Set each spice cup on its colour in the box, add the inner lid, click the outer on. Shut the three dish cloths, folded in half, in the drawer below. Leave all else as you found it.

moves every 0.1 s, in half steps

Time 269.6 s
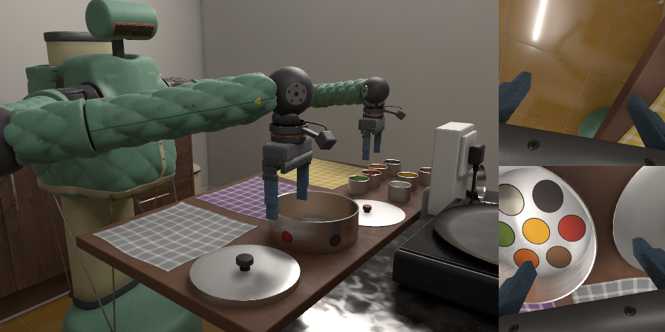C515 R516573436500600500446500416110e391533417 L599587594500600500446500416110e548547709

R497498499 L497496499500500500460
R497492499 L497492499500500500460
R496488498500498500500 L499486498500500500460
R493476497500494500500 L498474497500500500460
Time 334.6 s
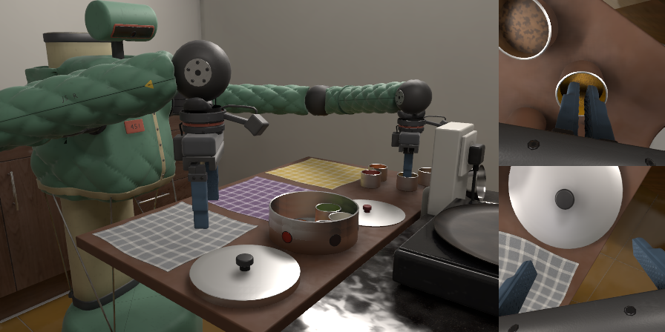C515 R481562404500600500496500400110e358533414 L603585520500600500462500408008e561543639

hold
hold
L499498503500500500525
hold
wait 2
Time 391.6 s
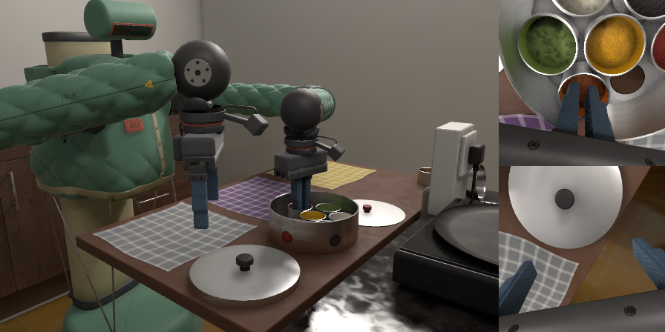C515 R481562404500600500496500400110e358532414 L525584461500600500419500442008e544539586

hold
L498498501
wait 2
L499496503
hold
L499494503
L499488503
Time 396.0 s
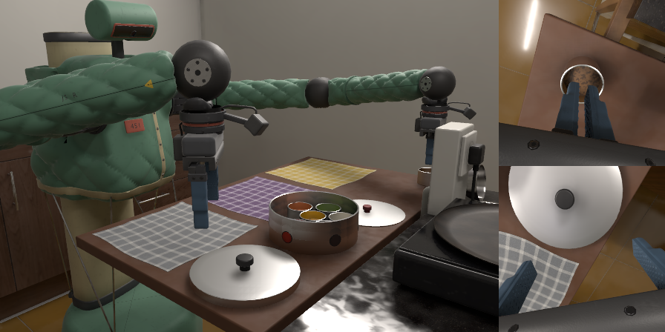C515 R481562404500600500496500400110e357532414 L622578530500600499446499416008e561537642

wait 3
L497498502
hold
L498498501
hold
hold
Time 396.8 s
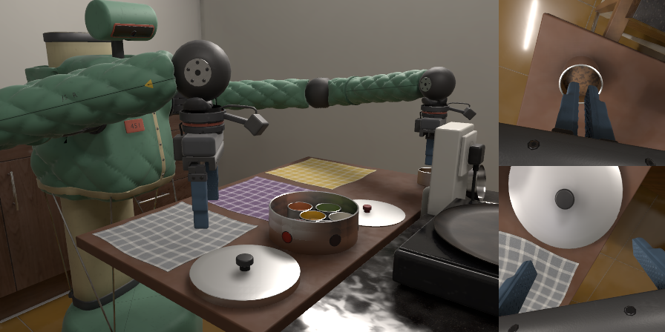C515 R481562404500600500496500400110e357532414 L622578530500600499446499416008e561537641

L498502504
L498506504
L496514505503498501500
L496520505e498510482
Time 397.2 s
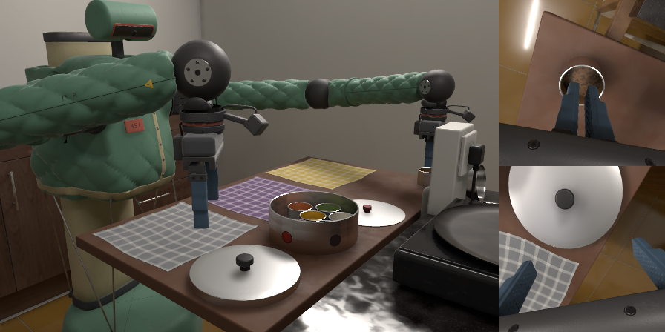C515 R481562404500600500496500400110e357532414 L622580530500600500446500416008e561537642

L498524504e499512484
L498522504
L498518504
L498510501
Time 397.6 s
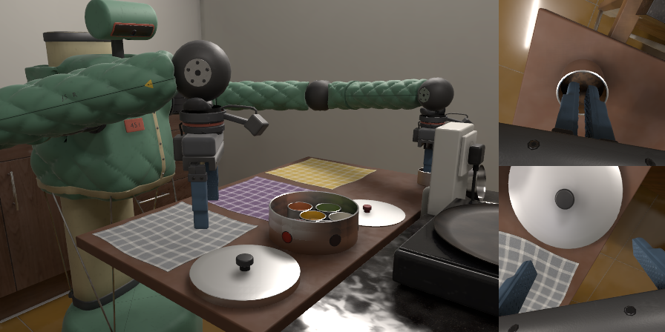C515 R481562404500600500496500400110e357532414 L621585531500600501447501415008e561539642

hold
hold
L499496503
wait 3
L499498503500500500524
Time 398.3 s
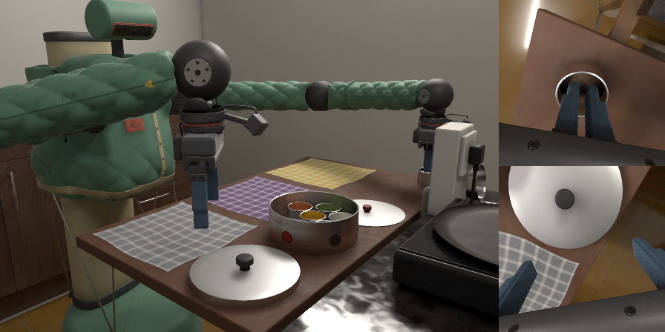C515 R481562404500600500496500400110e357532414 L621586530500600501447501415008e561539642

hold
hold
hold
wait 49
L499488503
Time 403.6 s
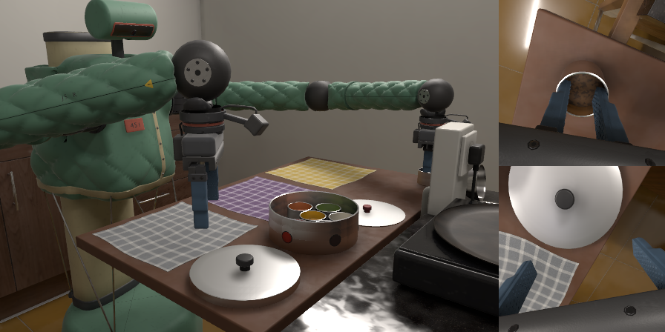C515 R481562404500600500496500400110e357532414 L621586531500600501447501415027e561539642

L499480503
L498462501
L497448502
L497426502
